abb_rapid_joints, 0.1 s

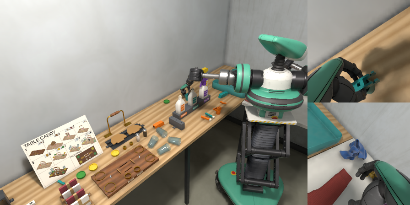R joints 56 49 -54 114 35 -92 69, 516 -201 202, 0 0 -100, 94 -33 0, 55, tips 14 11 124, 23 82 126, 6 82 125, -10 40 66, -21 39 60. L joints 87 81 -112 79 66 -53 78, 432 601 55, -8 -17 -98, -42 -89 19, 21, tips 15 -29 124, 24 -64 125, 6 -66 125, -10 -40 59, -21 -40 54. Torso joints 315. Base. Camera -1371 421 1100, 82 23 -52, 23 -97 -7
T_ROB_R: MoveAbsJ [56.0,48.8,-53.7,113.7,34.9,-92.4,68.7], vmax, fine, tool0;
T_ROB_R: g_MoveTo 55.5;
T_ROB_R: Set_thumb [14.5,11.1,124.3];
T_ROB_R: Set_index [23.5,81.6,125.6];
T_ROB_R: Set_middle [6.5,81.5,125.2];
T_ROB_R: Set_ring [-10.3,40.1,66.1];
T_ROB_R: Set_little [-21.2,39.4,59.6];
T_ROB_L: MoveAbsJ [86.9,80.6,-111.9,78.8,65.8,-52.7,77.8], vmax, fine, tool0;
T_ROB_L: g_MoveTo 21.2;
T_ROB_L: Set_thumb [15.3,-28.6,123.8];
T_ROB_L: Set_index [23.9,-63.6,125.2];
T_ROB_L: Set_middle [6.0,-65.9,125.4];
T_ROB_L: Set_ring [-9.7,-40.1,59.3];
T_ROB_L: Set_little [-21.2,-39.9,53.8];
Set_torso [315.0];
Set_base [0.0,0.0,0.0];

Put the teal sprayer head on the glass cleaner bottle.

T_ROB_R: g_MoveTo 55.9;
T_ROB_R: Set_thumb [14.5,11.2,124.3];
T_ROB_R: Set_index [23.5,81.7,125.6];
T_ROB_R: Set_middle [6.4,81.6,125.1];
T_ROB_R: Set_ring [-10.4,40.2,66.2];
T_ROB_R: Set_little [-20.9,39.3,59.6];
T_ROB_L: MoveAbsJ [87.4,81.3,-111.4,79.6,65.8,-53.4,76.8], vmax, fine, tool0;
T_ROB_L: g_MoveTo 5.2;
T_ROB_L: Set_thumb [16.3,-44.4,119.9];
T_ROB_L: Set_index [22.9,-57.1,123.1];
T_ROB_L: Set_middle [6.0,-56.4,121.4];
T_ROB_L: Set_ring [-9.7,-40.7,57.5];
T_ROB_L: Set_little [-21.1,-40.7,52.5];
Set_base [0.0,-0.1,0.0];
